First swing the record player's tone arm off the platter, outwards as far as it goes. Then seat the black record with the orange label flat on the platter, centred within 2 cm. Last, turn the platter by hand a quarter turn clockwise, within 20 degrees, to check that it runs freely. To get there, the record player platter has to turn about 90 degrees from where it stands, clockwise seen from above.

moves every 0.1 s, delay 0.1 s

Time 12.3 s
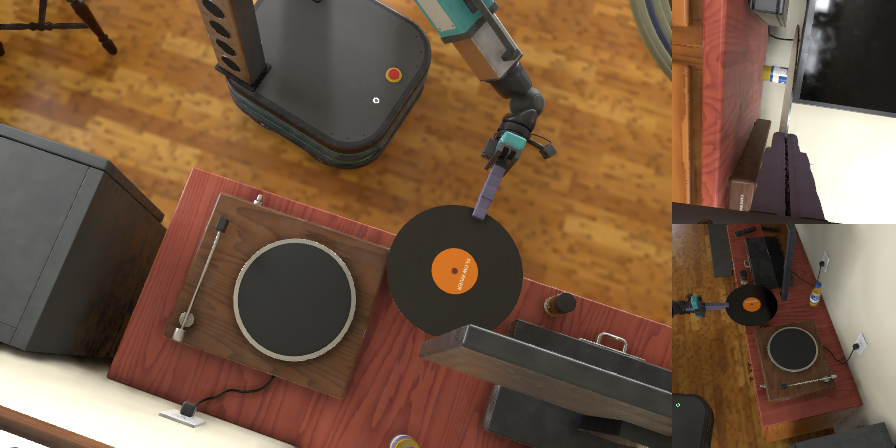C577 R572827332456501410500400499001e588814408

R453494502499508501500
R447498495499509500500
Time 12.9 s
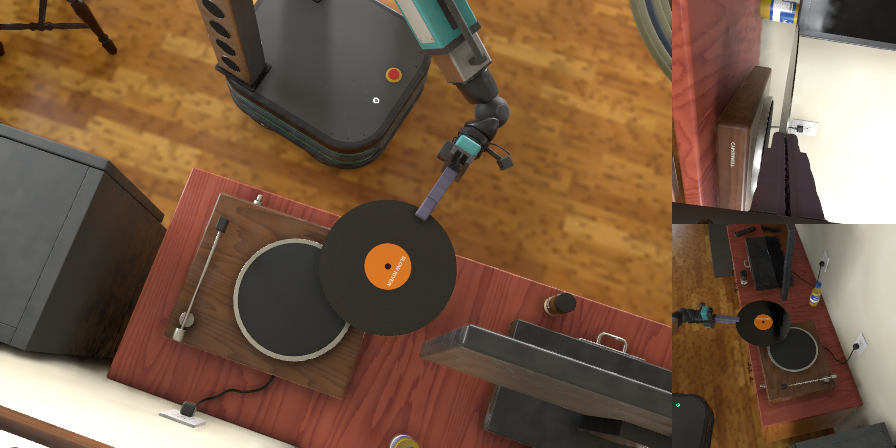C577 R541824329441501419500400500001e570811404

R450501481500507500500
R451502479500507500500
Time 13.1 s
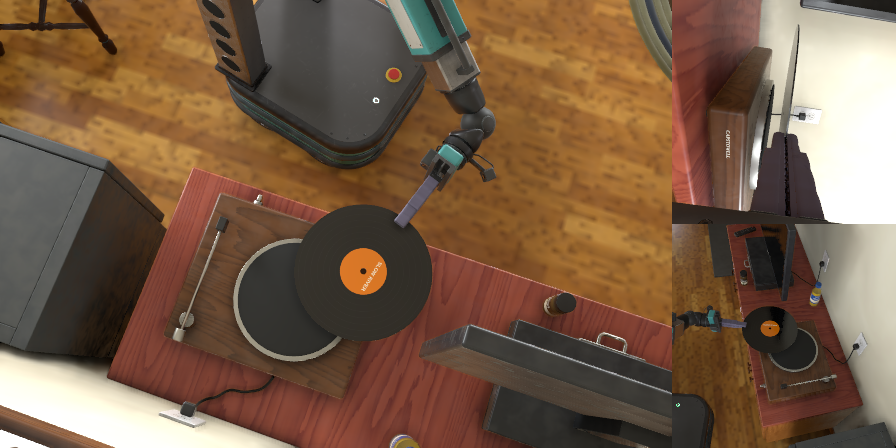C577 R530824326437500422500400500001e564811399

R452502478499507501500
R457502479499506501500
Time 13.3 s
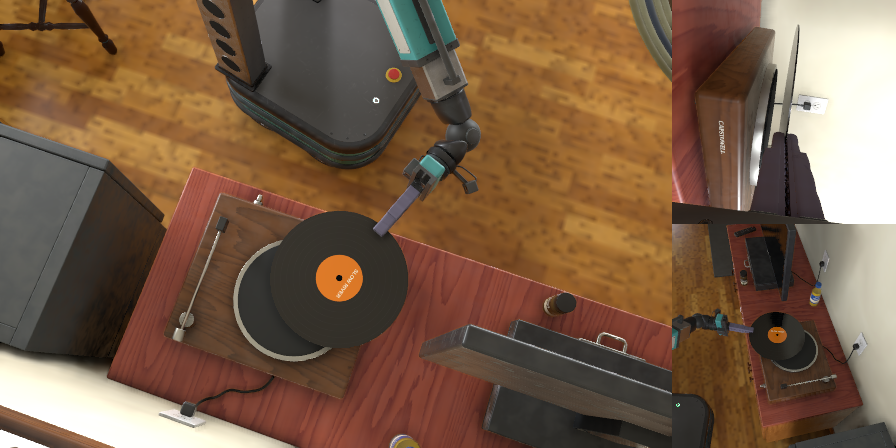C577 R519825321433501426500400499001e557811394

R462501481499505500500
R473500486500504500500
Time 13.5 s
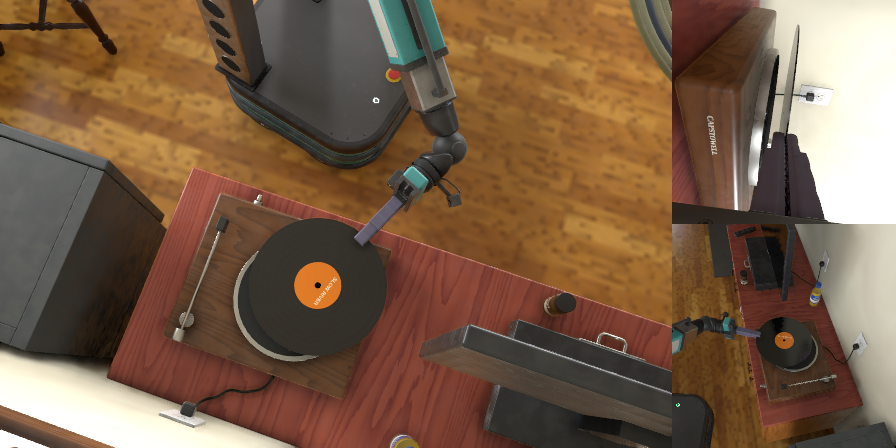C577 R510826317430500429500400500001e551812388

R484500491
R493500496499501501500
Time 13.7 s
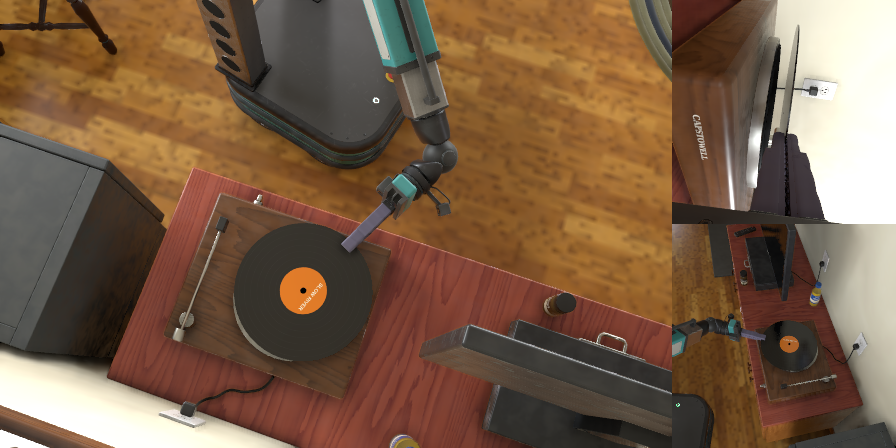C577 R505826314428501431500400499001e547812383

hold
hold
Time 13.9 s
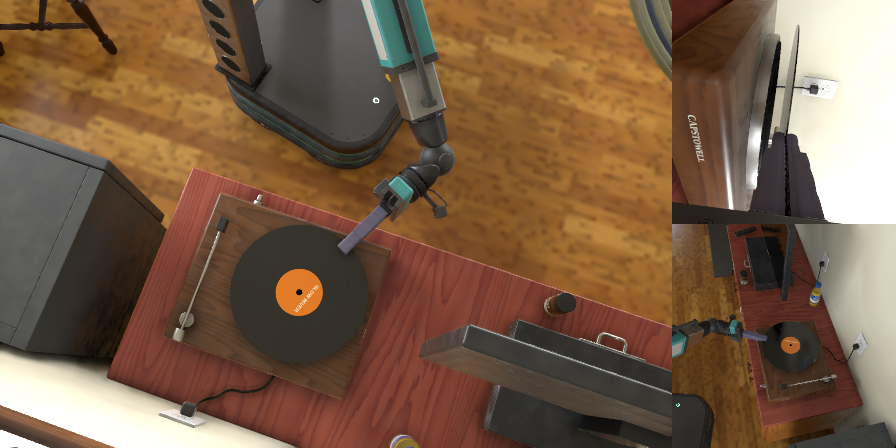C577 R503826314428500431500400500001e546813382

hold
hold
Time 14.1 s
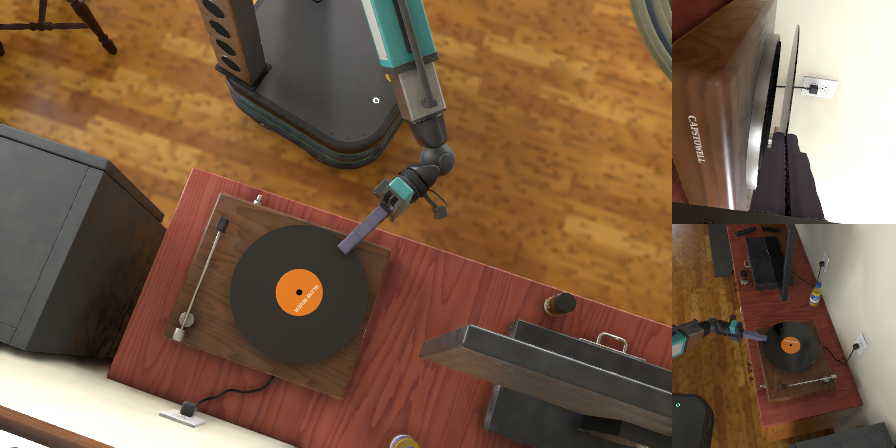C577 R503826314428500431500400500001e546813382

R499504498
R497508497
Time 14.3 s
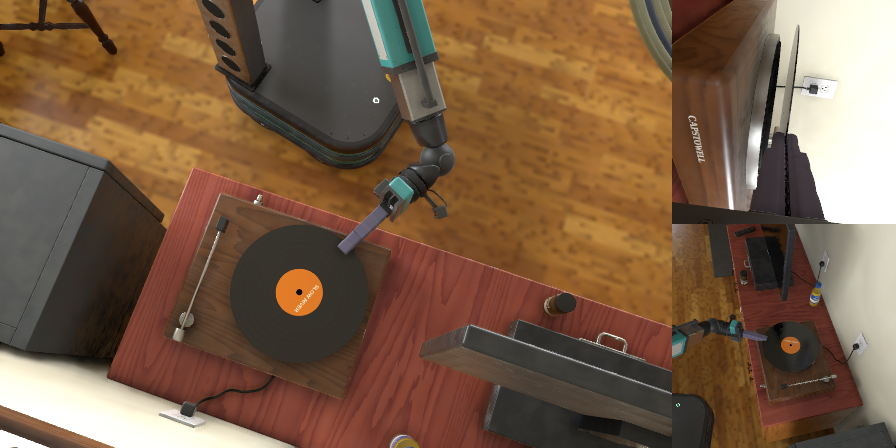C577 R503826314428500431500400500001e546813382

R497510497
R498509499500500500512
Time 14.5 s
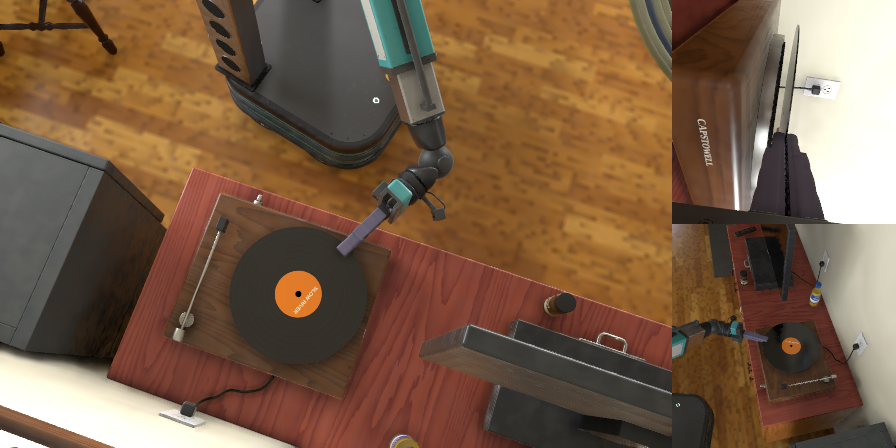C577 R503828313428500431500400500001e546815381

R500506500
R500502500
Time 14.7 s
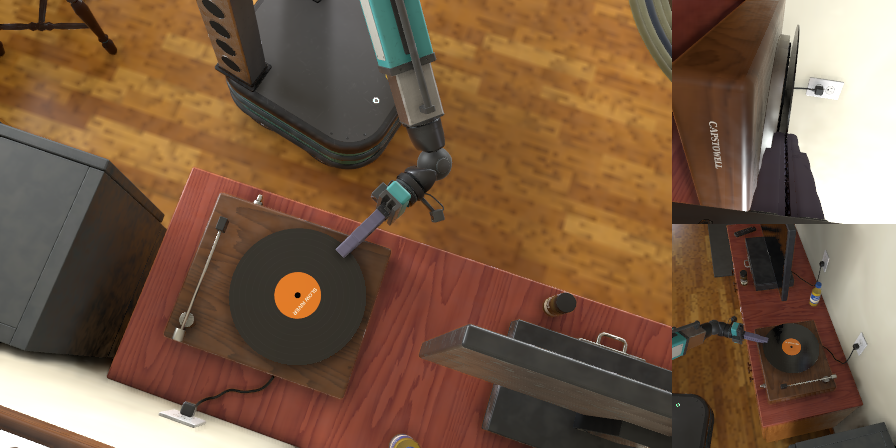C577 R502830313428500431500400500001e545816381

hold
hold
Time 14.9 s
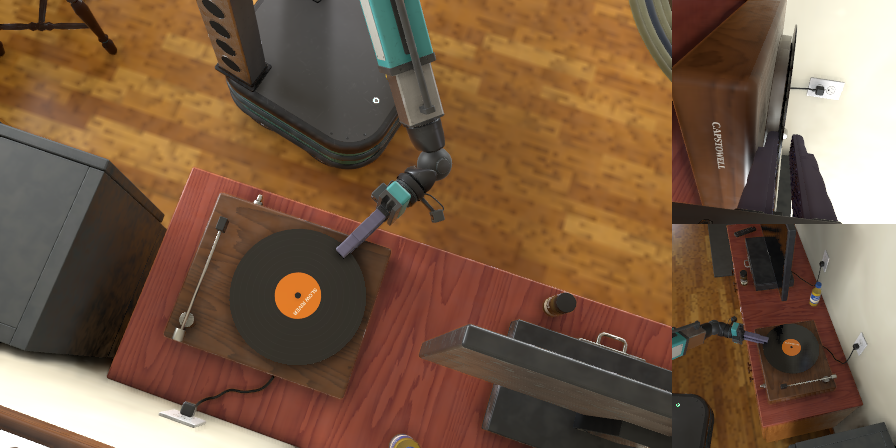C577 R503830313428500431500400500013e545817381

hold
R504500504
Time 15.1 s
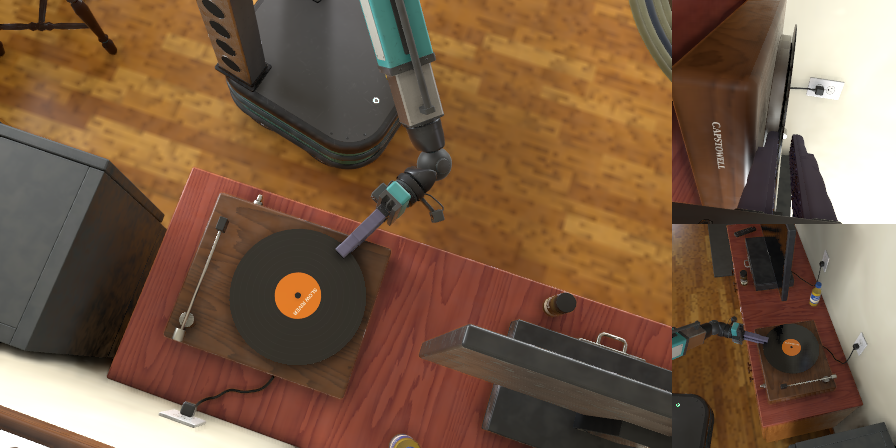C577 R502830313428500431500400500013e545817381

R509500509
R514498514500501499500
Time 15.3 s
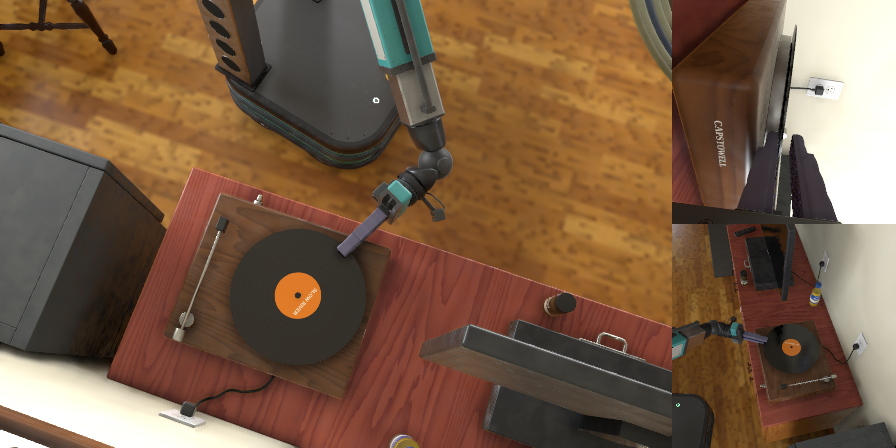C577 R504830314428500431500400500013e546817381

R517496516500501497500
R512490513500502493500
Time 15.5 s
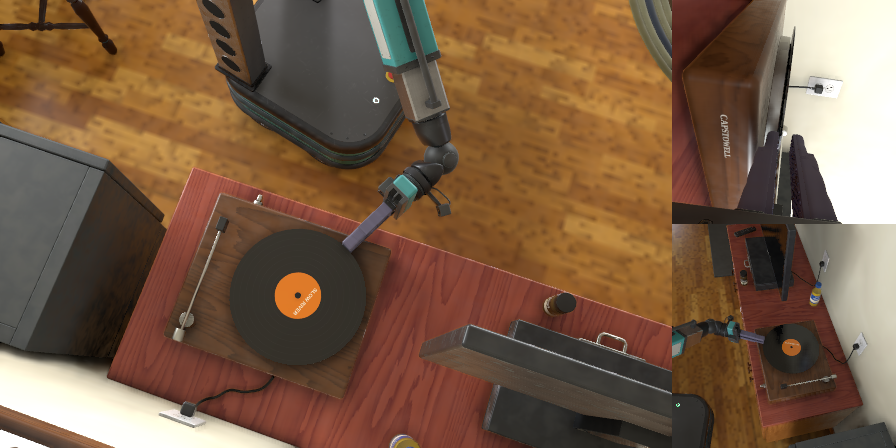C577 R507830317427501431499400500013e548816384

R505484507500503489487
R498485502500504486500
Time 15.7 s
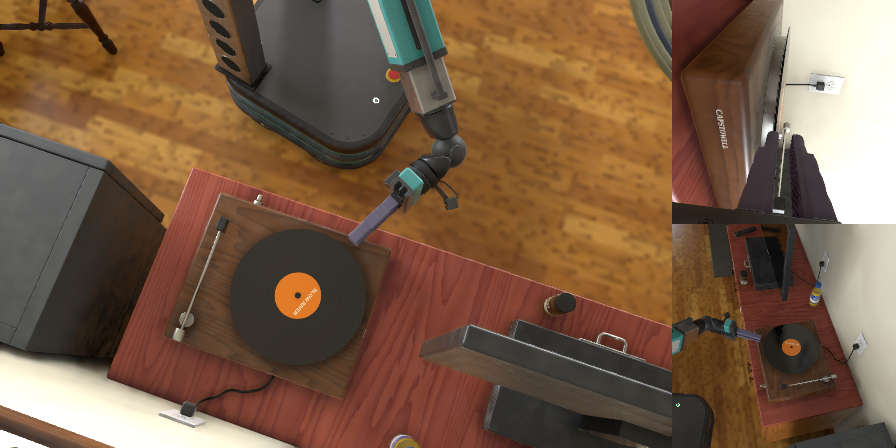C577 R509827320426505433493400500013e551813386

R494490500499504483500
R490494498499505482500
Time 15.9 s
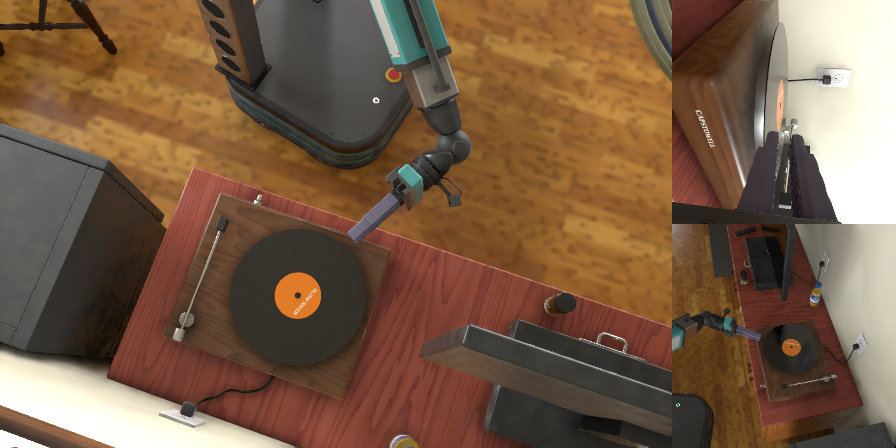C577 R508824320425513435482402501011e552805386

R487497497499505482500
R487499496499505482500
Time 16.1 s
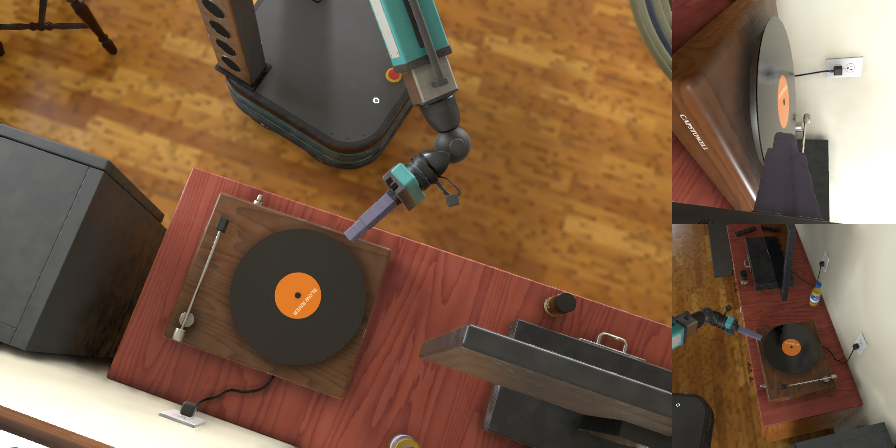C577 R506823319425523437469405503000e550798385

R487500496500505482500
R487500496500504482500
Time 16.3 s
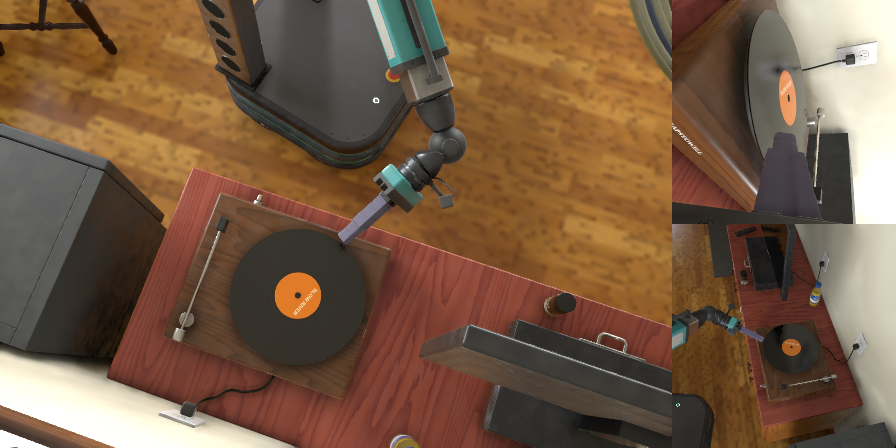C577 R503823319427532440456410505000e547793383

R487500496499504482500
R487500496499505482500
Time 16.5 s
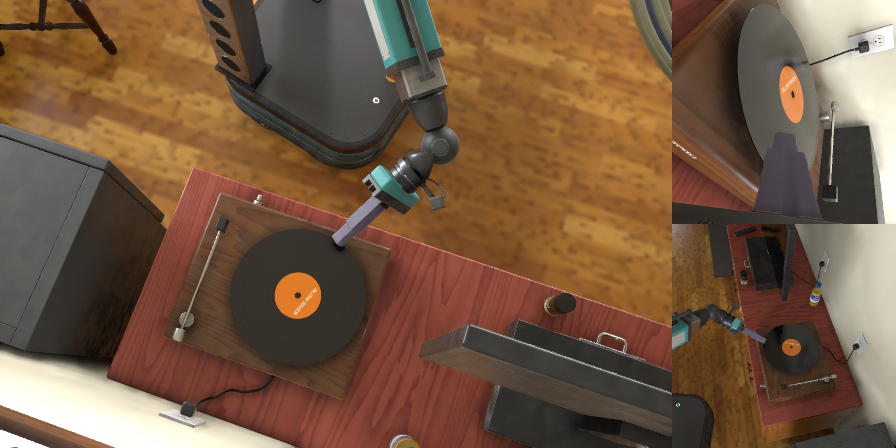C577 R500823318430542442445417507000e543787381

R488500496499505482500
R488500496500505483500
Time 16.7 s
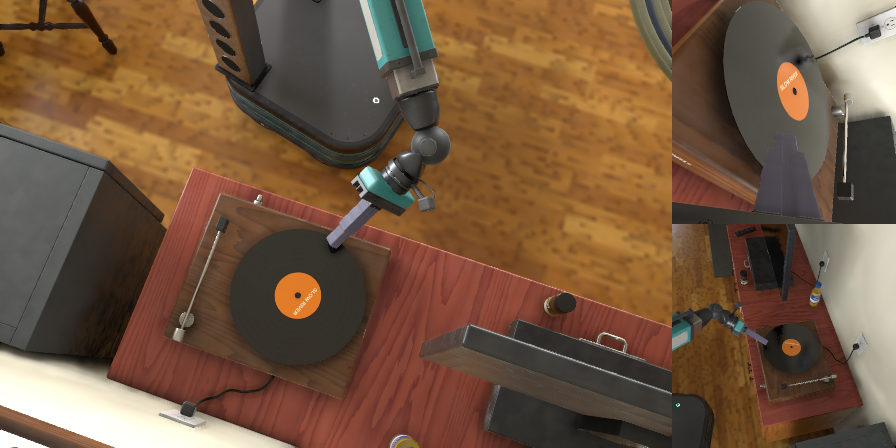C577 R497823317434551444434425510000e538782379

R488500496500505483500
R488499495499505482500
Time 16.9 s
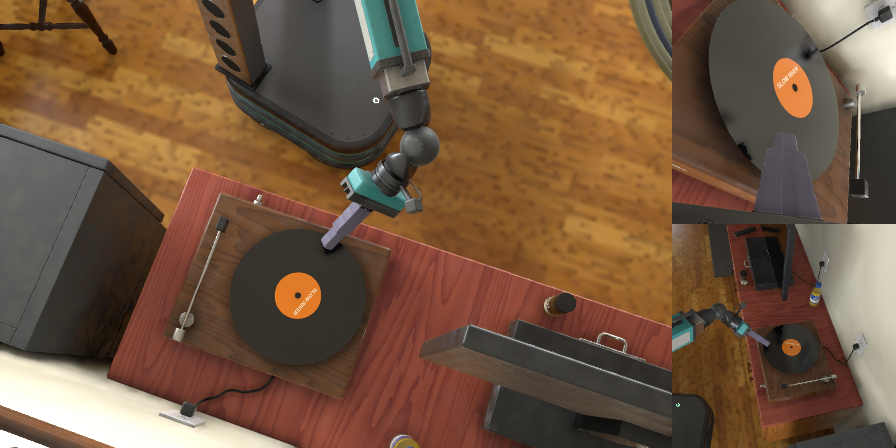C577 R495823316439559447426434512000e533777378

R488499496499504482500
R489499496499504482500
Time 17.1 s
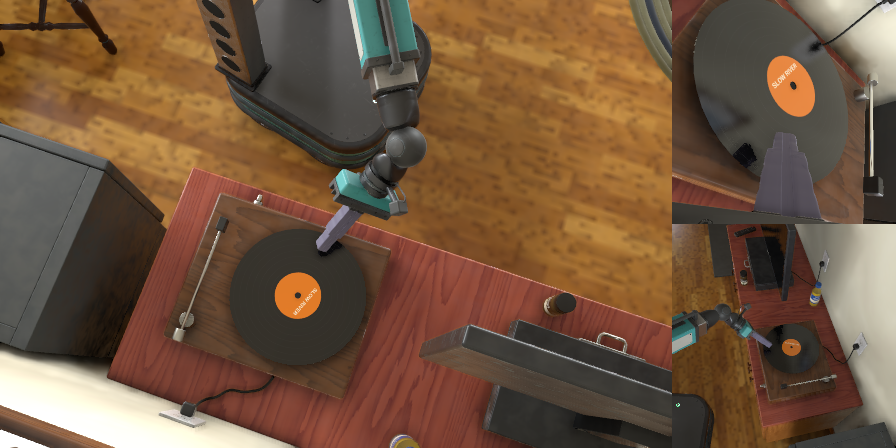C577 R492823315446566448418445516000e527773376

R489499496499505482500
R489499495499505482500
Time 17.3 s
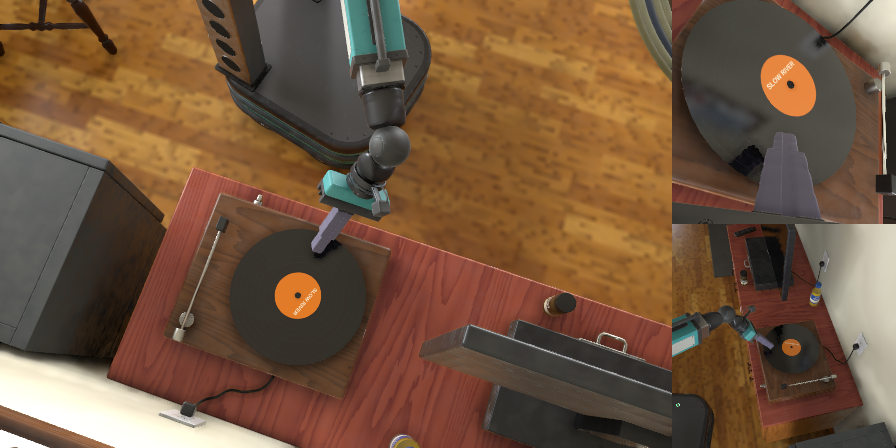C577 R490823314454572449412457519000e521769375

R489499495500505482500
R489499495500505482500
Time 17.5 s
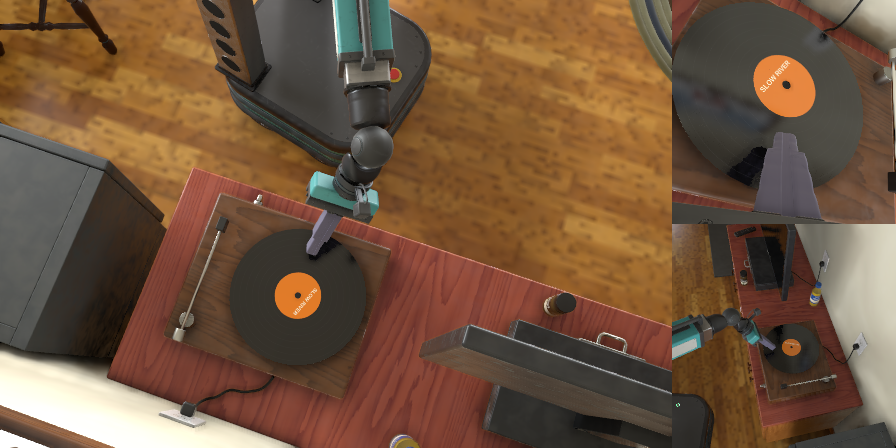C577 R487823313462578450408470523000e514765373

R490499495499505483500
R491503496499504484500
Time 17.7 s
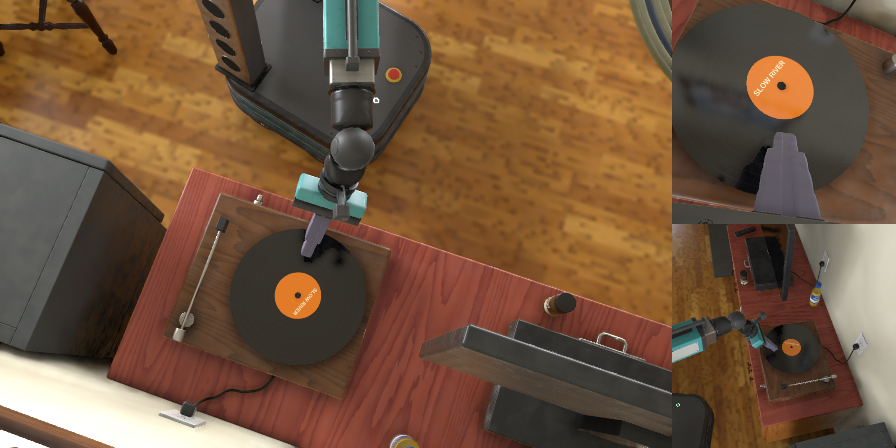C577 R485823312471582451405482527000e507762372

R492507496499503486500
R495512497500502491500
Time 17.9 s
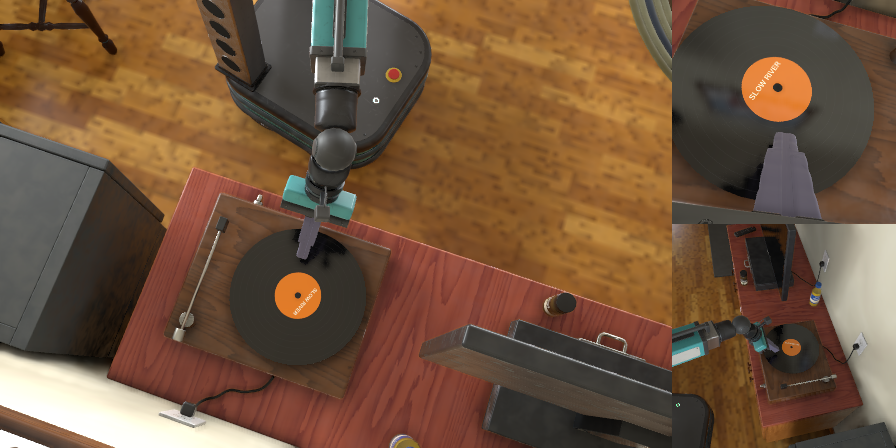C577 R483824312479585451405493529000e501761371

R497516499500501495500
R499515500
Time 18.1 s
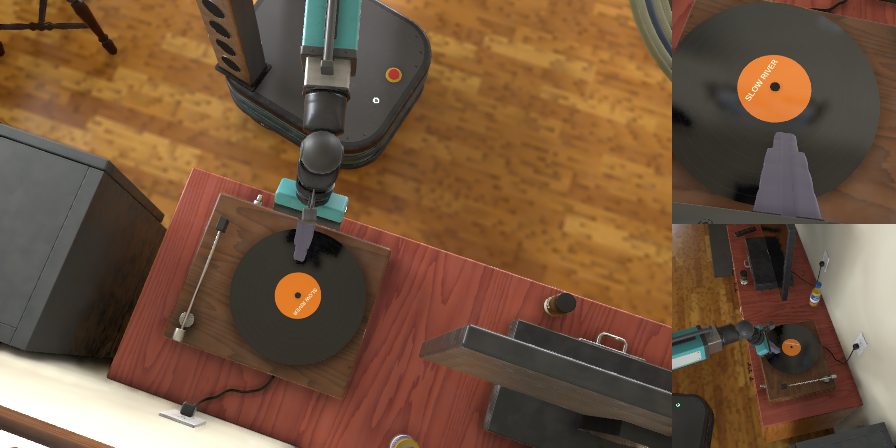C577 R482826311483586451405499531000e497762370

R500510500
hold
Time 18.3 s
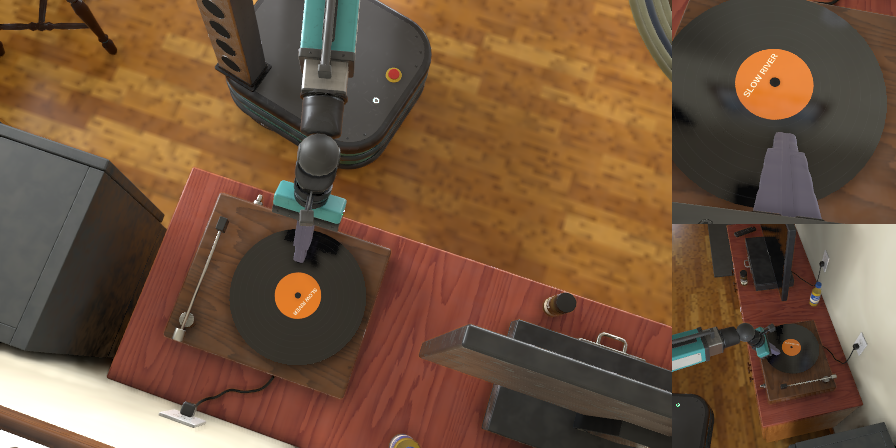C577 R482829311484586451405500531000e495765370

hold
hold
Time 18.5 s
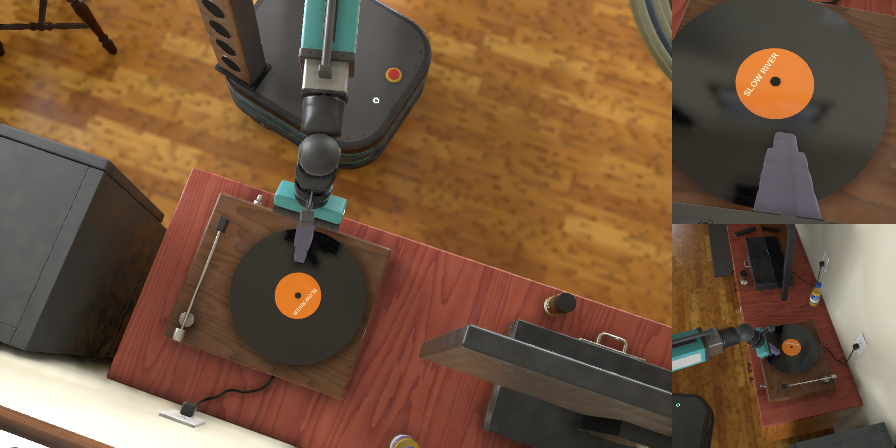C577 R482829311484586451405500531000e496766370

R506503499
R513503497
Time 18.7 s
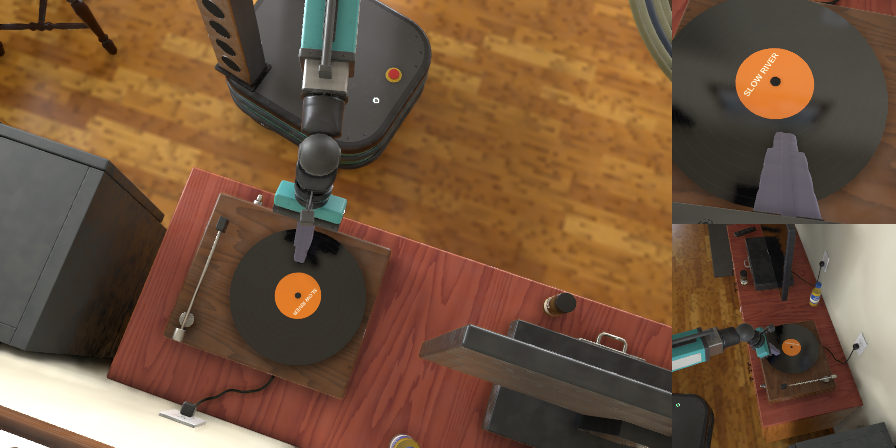C577 R482829311484586451405500531000e496766370

R522503492
R528503486
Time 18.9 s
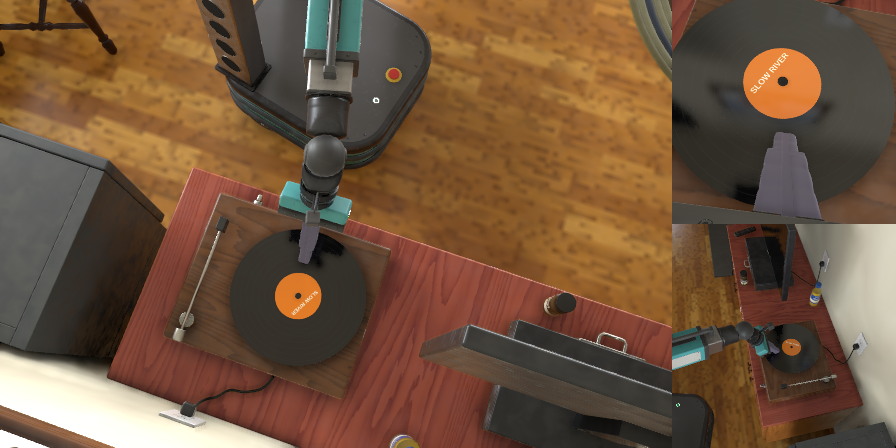C577 R486829310484586451405500531000e498766370

R529503480
R527503475
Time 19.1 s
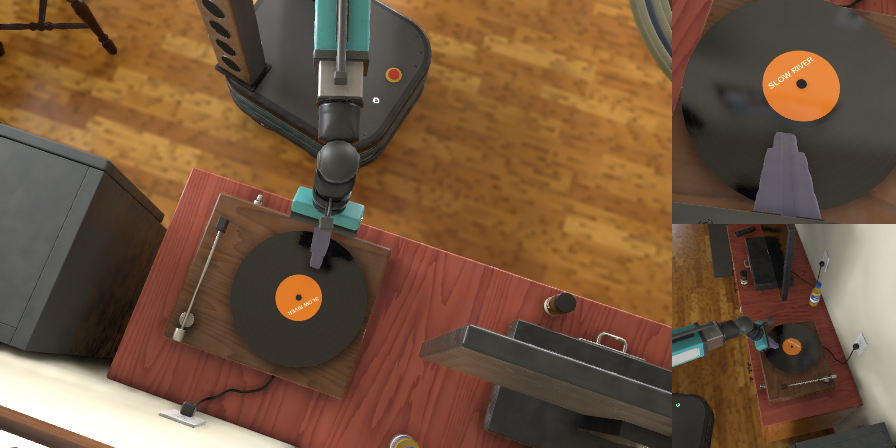C577 R492829307484586451405500531000e502766367

R522503471
R517503468
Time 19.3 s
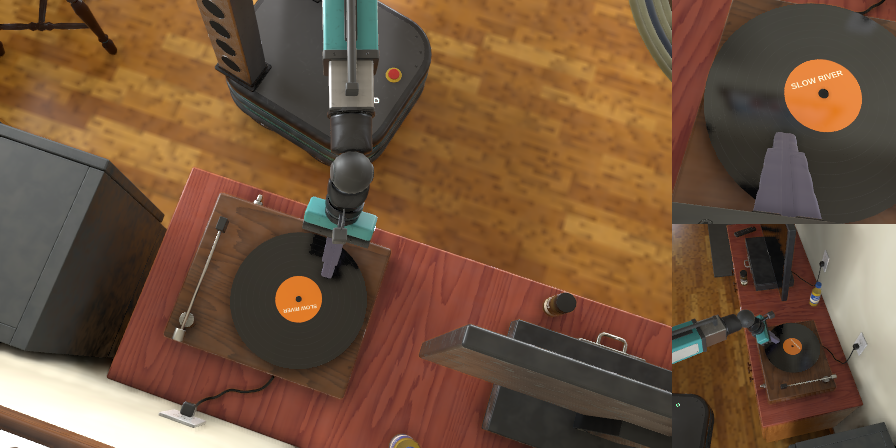C577 R497829302484586451405500531000e507766362

R512503466
R506503466
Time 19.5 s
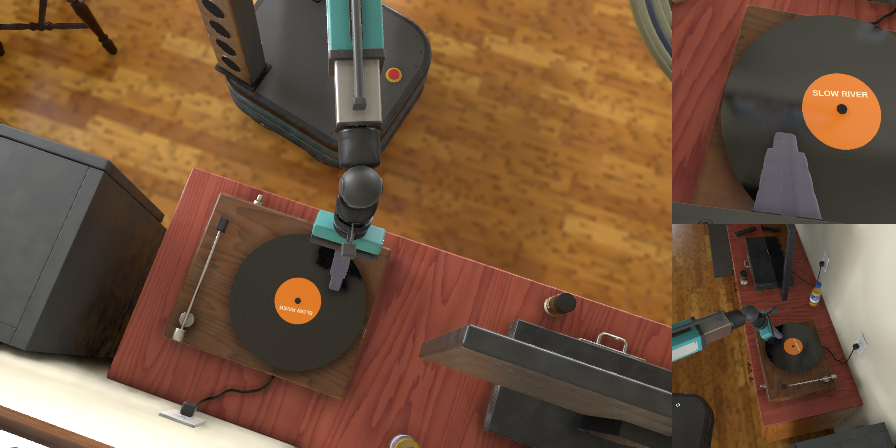C577 R501829295484586451405500531000e510766355

R502503473
R500503481
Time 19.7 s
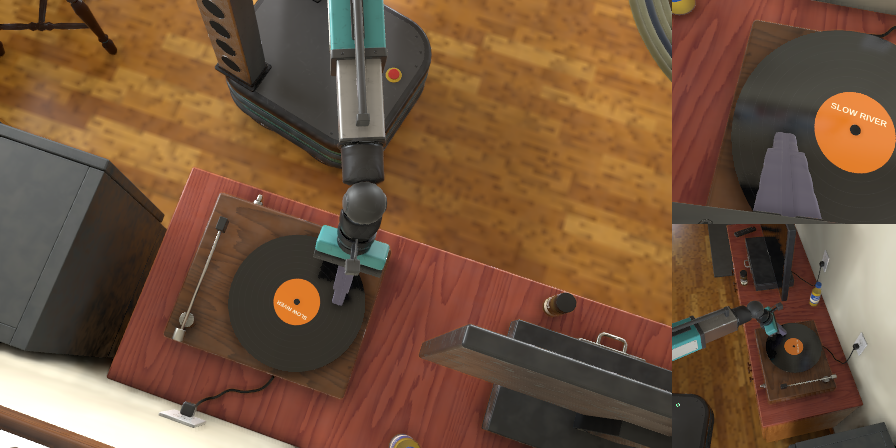C577 R502829288484586451405500531000e512766348

R499503491
R500503497
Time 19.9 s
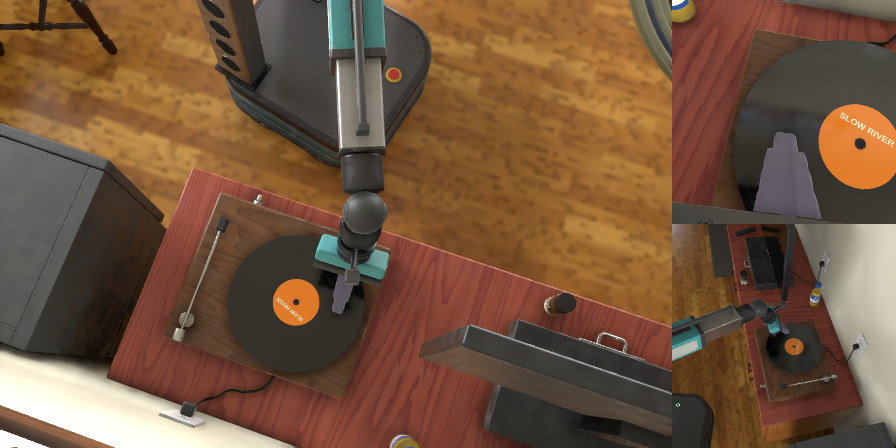C577 R501829285484586451405500531000e512766344

hold
hold
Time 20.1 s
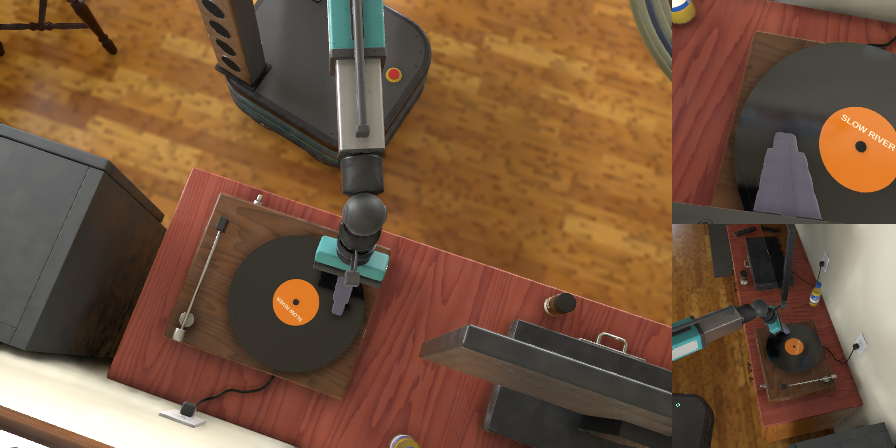C577 R501829284484586451405500531000e511766343

R500501500
R500499500
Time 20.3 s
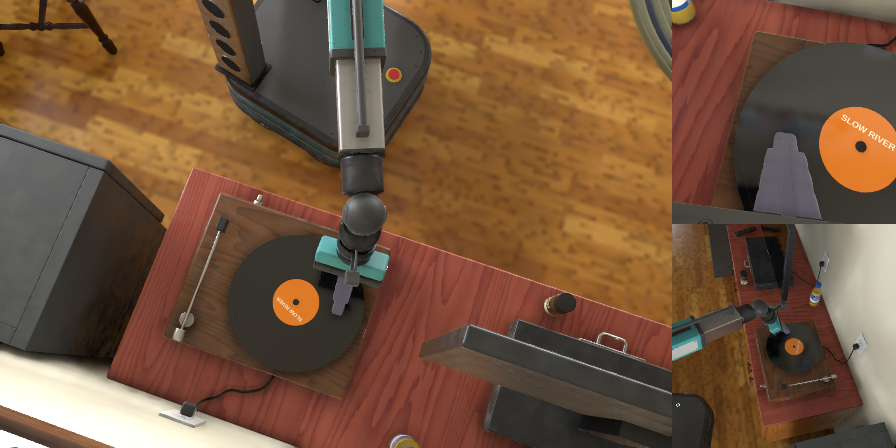C577 R501829284484586451405500531000e511766344

R500493500
R501485501500500500540
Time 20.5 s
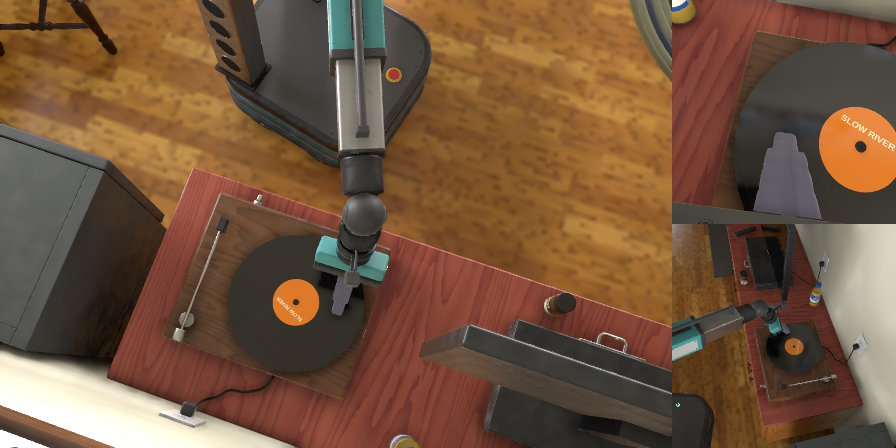C577 R501829284484586451405500531000e511766343

R502473504500500500540
R503463507500500500540
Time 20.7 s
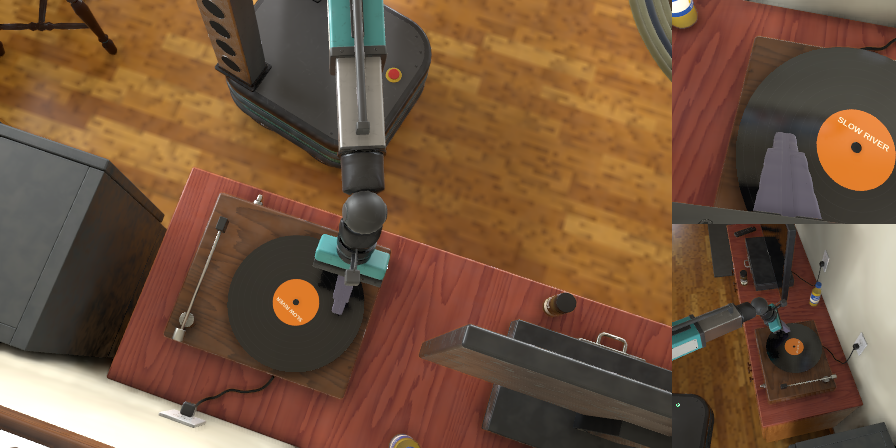C577 R501825285484586451405500531000e511764344

R504458512500500500540
R504459514500500500540
